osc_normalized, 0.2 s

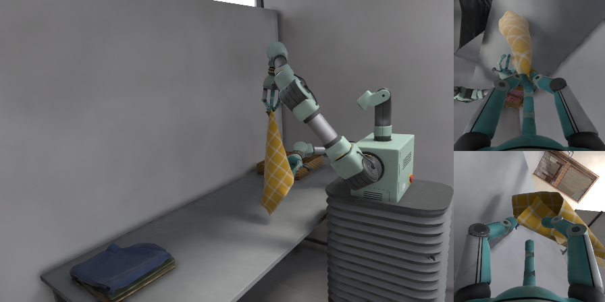R 468 -20 966, -18 94 -28, -3 28 96, 48, tips 0 -32 146, 28 16 147, -28 16 147. L 458 127 1315, 21 -4 -98, 47 88 7, 0, tips 0 7 148, 4 -7 147, -5 -5 147. Base. Camera -322 1380 1492, 63 -74 -24, -77 -63 -8

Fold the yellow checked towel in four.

[0.018, 0.007, -0.003, 0.020, -0.082, 0.038, 0.33, 0.000, 0.000, 0.000, 0.000, 0.000, 0.000, 0.000, 0.000, 0.000, 0.006, -0.005, 0.001, -0.019, 0.002, 0.070, 0.24, 0.000, 0.000, 0.000, 0.000, 0.000, 0.000, 0.000, 0.000, 0.000, 0.000, 0.000, 0.000]
